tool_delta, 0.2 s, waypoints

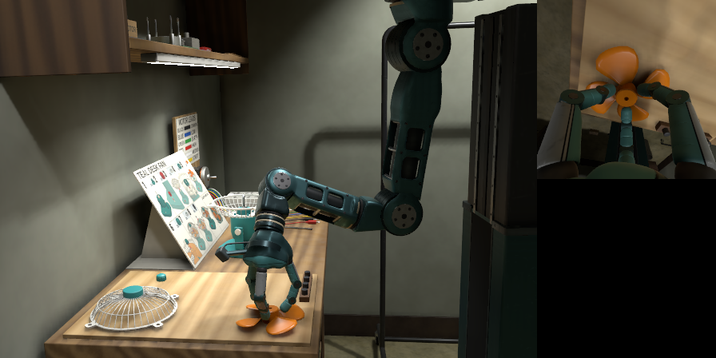R -12 454 1001, 0 100 0, 31 0 95, 39, tips 0 -27 152, 24 14 153, -25 14 153. Base. Camera 495, -1 19 98, 100 3 0

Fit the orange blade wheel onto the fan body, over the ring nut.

R500500500500500500490t500505500i495497500m505497500
